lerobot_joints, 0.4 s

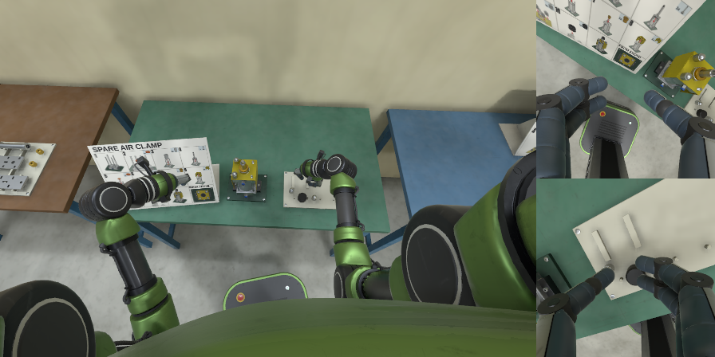R joints 13 -5 94 43 -68 97, 497 -244 120, 19 -2 -98, -54 -84 -9, 23, tips 0 -21 145, 12 19 146, -12 19 146. L joints 12 -14 136 45 -92 103, 442 202 341, 40 -2 -92, 29 -95 14, 39, tips 0 29 146, 12 -27 146, -12 -28 146. Torso joints 816. Base. Camera 94 -12 1001, 44 -8 -89, -19 -98 0
{"right_j1.pos": 13.3, "right_j2.pos": -5.3, "right_j3.pos": 93.6, "right_j4.pos": 42.6, "right_j5.pos": -67.8, "right_j6.pos": 96.7, "right_grip.pos": 18, "right_thumb_x.pos": 0.0, "right_thumb_y.pos": -20.7, "right_thumb_z.pos": 145.4, "right_index_x.pos": 11.5, "right_index_y.pos": 19.0, "right_index_z.pos": 146.4, "right_middle_x.pos": -11.5, "right_middle_y.pos": 19.1, "right_middle_z.pos": 146.1, "left_j1.pos": 11.9, "left_j2.pos": -13.9, "left_j3.pos": 136.3, "left_j4.pos": 45.3, "left_j5.pos": -91.5, "left_j6.pos": 102.5, "left_grip.pos": 31, "left_thumb_x.pos": 0.0, "left_thumb_y.pos": 28.8, "left_thumb_z.pos": 145.7, "left_index_x.pos": 11.5, "left_index_y.pos": -27.4, "left_index_z.pos": 146.3, "left_middle_x.pos": -11.5, "left_middle_y.pos": -27.9, "left_middle_z.pos": 146.5, "t1.pos": 816.0, "forward.pos": 0.0, "left.pos": 0.0, "turn_left.pos": 0.0}

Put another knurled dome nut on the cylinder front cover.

{"right_j1.pos": 18.3, "right_j2.pos": -3.9, "right_j3.pos": 86.2, "right_j4.pos": 39.1, "right_j5.pos": -70.1, "right_j6.pos": 102.4, "right_grip.pos": 19, "right_thumb_x.pos": 0.0, "right_thumb_y.pos": -21.2, "right_thumb_z.pos": 145.5, "right_index_x.pos": 11.5, "right_index_y.pos": 19.4, "right_index_z.pos": 146.5, "right_middle_x.pos": -11.5, "right_middle_y.pos": 19.5, "right_middle_z.pos": 146.2, "left_j1.pos": 11.9, "left_j2.pos": -13.9, "left_j3.pos": 136.3, "left_j4.pos": 45.3, "left_j5.pos": -91.6, "left_j6.pos": 102.5, "left_grip.pos": 32, "left_thumb_x.pos": 0.0, "left_thumb_y.pos": 28.9, "left_thumb_z.pos": 145.7, "left_index_x.pos": 11.5, "left_index_y.pos": -27.3, "left_index_z.pos": 146.2, "left_middle_x.pos": -11.5, "left_middle_y.pos": -28.6, "left_middle_z.pos": 146.7, "t1.pos": 816.0, "forward.pos": 0.1, "left.pos": 0.0, "turn_left.pos": 0.0}
